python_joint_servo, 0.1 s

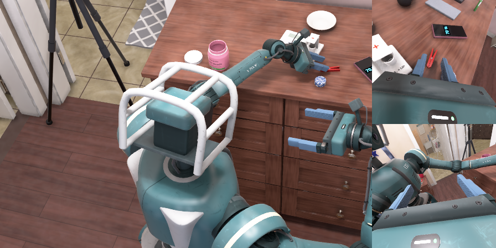R joints 54 28 -22 107 -49 88 -29, 342 -61 337, -47 87 -18, 88 44 -16, 110. L joints 54 21 -22 47 -120 47 -37, 753 261 45, 74 -37 -56, -45 -89 -1, 37. Torso joints 484. Camera -298 -680 1458, 29 56 -77, 81 -57 -12
right.servo_j([0.938, 0.489, -0.378, 1.862, -0.848, 1.535, -0.498])
right.gripper.move(0.110)
left.servo_j([0.949, 0.364, -0.391, 0.813, -2.096, 0.822, -0.641])
left.gripper.move(0.037)
torso.move(0.484)

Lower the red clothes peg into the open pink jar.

left.servo_j([0.951, 0.360, -0.389, 0.790, -2.084, 0.812, -0.665])
left.gripper.move(0.034)
